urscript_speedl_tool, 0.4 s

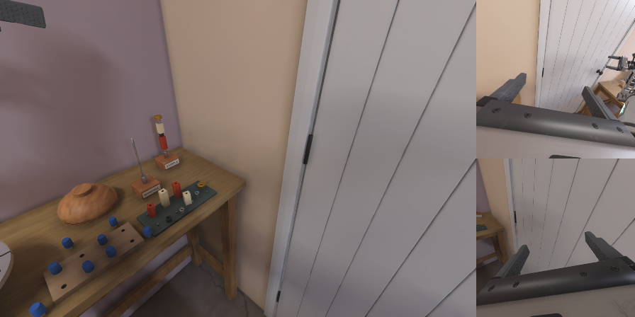R 462 88 44, 3 18 98, 90 -43 6, 110. L -209 -13 229, 89 20 41, 42 3 -91, 110. Base. Head 22 32. Camera 469, 0 52 85, 100 0 0

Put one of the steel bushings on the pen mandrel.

speedl(in_tool([0.000, 0.000, 0.000, 0.00, 0.00, 0.00]), a=5) # right
rq_move(0) # right
speedl(in_tool([-0.154, -0.079, 0.090, 0.12, -0.49, -0.11]), a=5) # left
rq_move(0) # left
set_base([0.000, 0.000, 0.000])
set_head([0.00, 0.00])
